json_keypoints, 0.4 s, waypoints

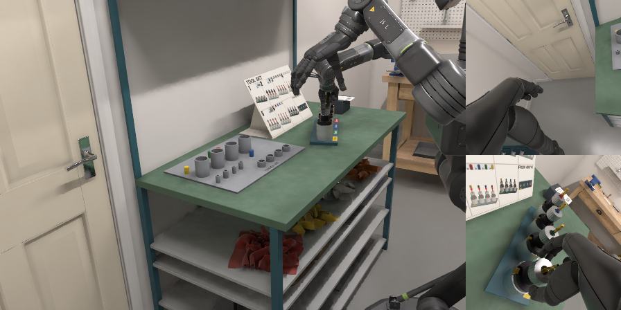R 414 -467 153, 0 0 -100, -11 -99 0, 51, tips 15 14 125, 23 80 126, 6 80 126, -10 40 66, -22 39 59. L 407 291 422, 0 0 -100, -97 -25 0, 96, tips 15 12 123, 21 -106 124, 4 -106 125, -13 -107 122, -28 -104 102. Base. Camera 362 1362 668, 23 -90 -37, -97 -23 -5
{"right": {"points": [414.3, -467.6, 273.4, 417.9, -431.8, 153.5, 409.9, -502.5, 153.3], "thumb": [15.4, 13.7, 124.6], "index": [23.4, 79.8, 125.8], "middle": [6.5, 79.7, 125.6], "ring": [-10.2, 40.1, 66.3], "little": [-21.8, 39.3, 59.5]}, "left": {"points": [406.8, 291.1, 541.9, 350.6, 277.0, 421.9, 463.0, 305.7, 421.9], "thumb": [15.1, 12.0, 123.1], "index": [21.1, -105.7, 124.2], "middle": [4.0, -106.2, 125.3], "ring": [-12.5, -106.9, 121.5], "little": [-28.1, -104.4, 102.2]}, "base": [0.0, 0.0, 0.000]}

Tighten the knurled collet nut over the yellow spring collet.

{"right": {"points": [413.1, -467.7, 272.5, 388.9, -440.7, 152.7, 437.3, -493.0, 152.4], "thumb": [15.5, 13.8, 124.6], "index": [23.5, 80.1, 125.9], "middle": [6.4, 80.4, 125.5], "ring": [-10.2, 40.1, 66.4], "little": [-21.5, 39.2, 59.0]}, "left": {"points": [405.8, 290.7, 542.5, 349.8, 276.7, 422.4, 462.2, 305.3, 422.7]}}
